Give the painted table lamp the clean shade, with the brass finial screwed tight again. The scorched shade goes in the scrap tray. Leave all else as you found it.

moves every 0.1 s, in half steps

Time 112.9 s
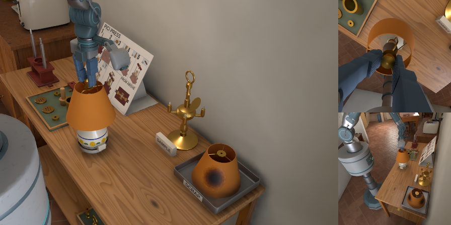C536 R443665506500600500585499447025e425522455

hold
R500498497502504501500
R498500496502524501500
R497502495502548501500
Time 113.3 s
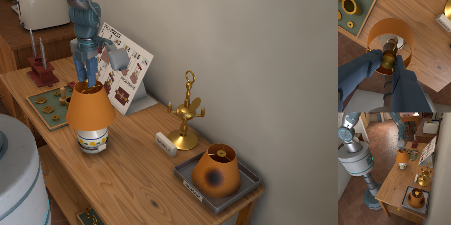C536 R443665506501600500581499442025e425522455

R493502492502580501500
R491502493502604501500
R488502493502616501500
R488502496502618501500
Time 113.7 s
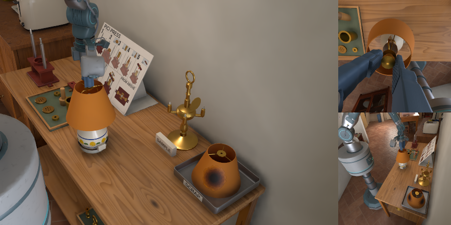C536 R442666505501600500528500404025e424521455

R487502497502618501500
R487502500502618501500
R488502503502618501500
R489502507502618501500
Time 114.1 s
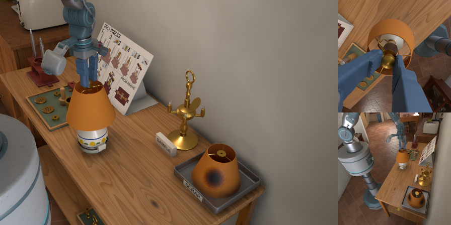C536 R439666505501600500457500410025e422521455

R491502508502618501500
R493502509503618500500
R497502510503620500500
R499502512503620500500
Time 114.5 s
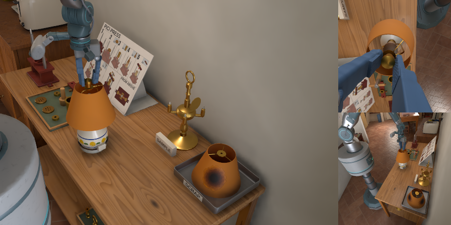C536 R438666507500600499404500472025e422522456

R501502511503618500500
R504502511503618500500
R507502508501618498500
R509502507501618498500
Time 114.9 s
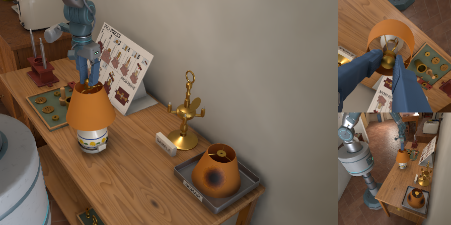C536 R438666510499600499421500561025e422523457

R511502506501618498500
R512502501501618498500
R513502500501618498500
R512502497500618497500
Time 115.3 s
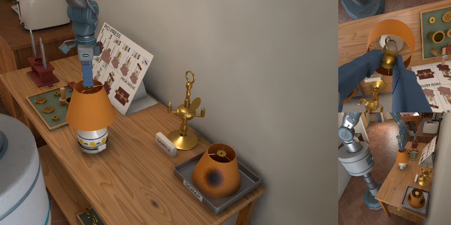C536 R440666511499600500492500600025e423524458

R512502494500620497500
R512502491500620497500
R510502490500618500500
R509502489500618500500
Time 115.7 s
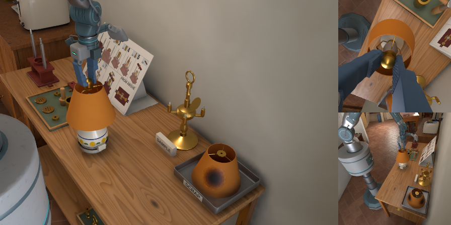C536 R443666510500600500569500572025e425524457

R506502487498618499500
R504502485498616499500
R503500487498596499500
R500498490500570500517
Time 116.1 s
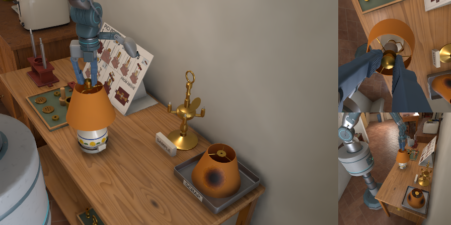C536 R444666508500600501600500503025e425523456

R499498494500538500500
hold
R500498497
R500498497500496500500
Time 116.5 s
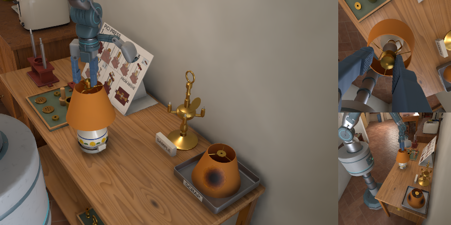C536 R444666508500600501599500486042e425523456

R503496500500478500500
R506496502500452500500
R507496508500420500500
R503498512500396500500
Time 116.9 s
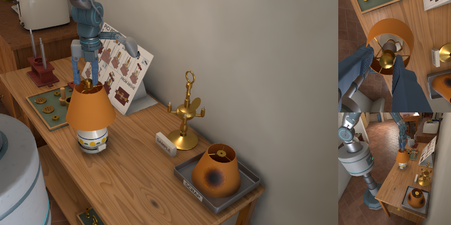C536 R445666509500600500598500518042e426523456

R496498515500384500500
R489498514500382500500
R484498510500382500500
R484498508502384501500
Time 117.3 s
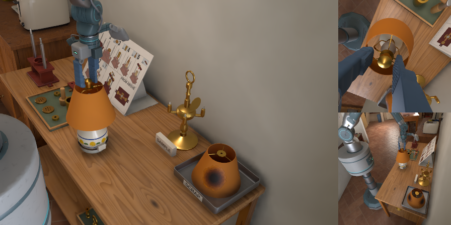C536 R443666512500600499553500585042e424524458

R482496504502384501500
R483496499502382501500
R481496495502382501500
R482498491502384501500
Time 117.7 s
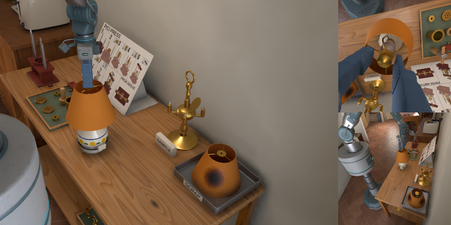C536 R439666513500600500473500596042e422524458

R483498486500384500500
R485498483500382500500
R489498481499382502500
R493498479499384502500
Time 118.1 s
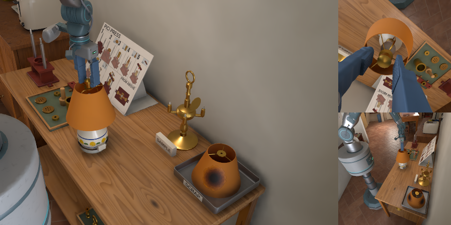C536 R436666510500600500410500544042e421523457

R497496478500384500500
R500496477500384500500
R505498478500382500500
R509498479497382500500
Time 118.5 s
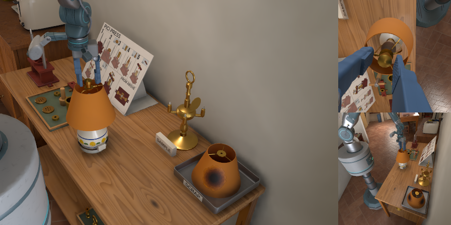C536 R436666506500600501407501463042e421521456

R512498481497382500500
R515498484500384500500
R516498487500384500500
R519498489500382500500
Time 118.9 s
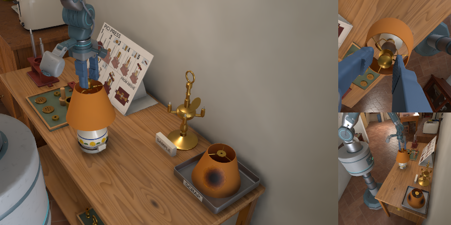C536 R439666503500600501465500406042e423520455

R519496495498382499500
R520498501500382497500
R516498505501384498500
R514498508500388500500
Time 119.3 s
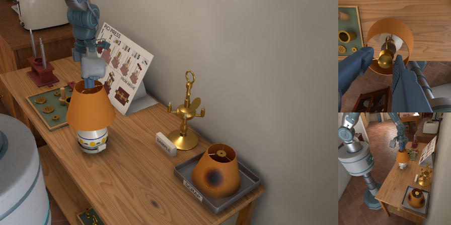C536 R443666504500600500547500411042e425521455

R508496509500406500500
R504496508501430498500
R499496504501462498500
R497498500
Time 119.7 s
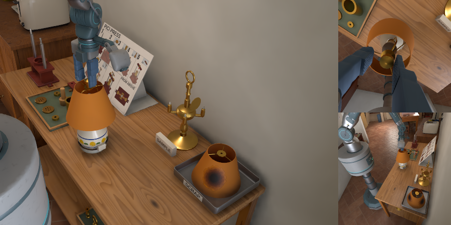C536 R444666506500600500585500447042e425522455

hold
hold
hold
R500496497500500500460
R500496497500500500460
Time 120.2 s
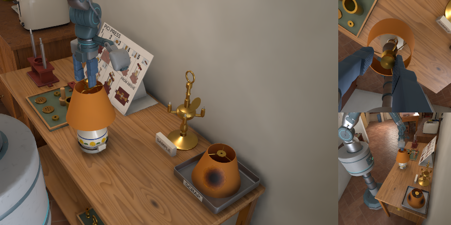C536 R444666506500600500585500447042e425522455

R500498497500500500460
R500498497500500500469
hold
R500498497502500501500
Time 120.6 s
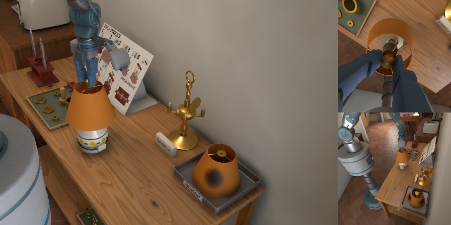C536 R443666506501600500585499447025e425522456

R498498496502514501500
R497502495502536501500
R495502493502564501500
R492504491502592501500
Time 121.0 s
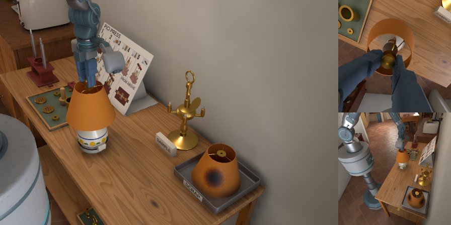C536 R443666506501600500570500428025e425522455

R489504491502612501500
R488504493502618501500
R487502497500618503500
R486502499500618503500
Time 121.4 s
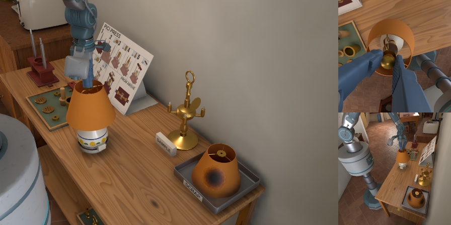C536 R441666505501600500507500400025e423521455

R487502500502618501500
R489502504502618501500
R491502505502618501500
R492502507502618501500
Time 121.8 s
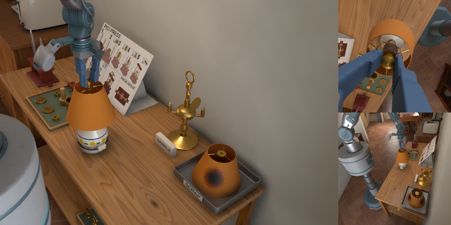C536 R438666506500600500431500428025e422521456

R494502508502618501500
R497502510502618501500
R500502510503618500500
R503502510503618500500
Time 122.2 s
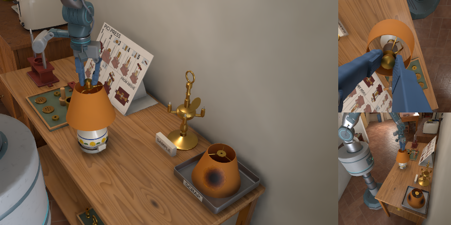C536 R437666508500600500401500514025e422522457

R504502508501618498500
R507502508500618500500
R509502505501618498500
R510502503501620498500
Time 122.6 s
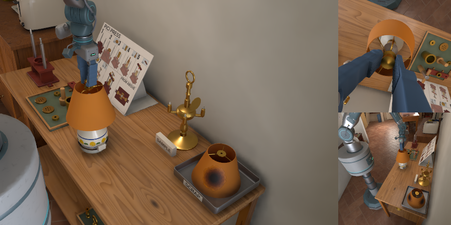C536 R439666510500600500444500583025e422523458

R512502501501620498500
R511502499500618500500
R511502496500618500500
R511502493501618498500
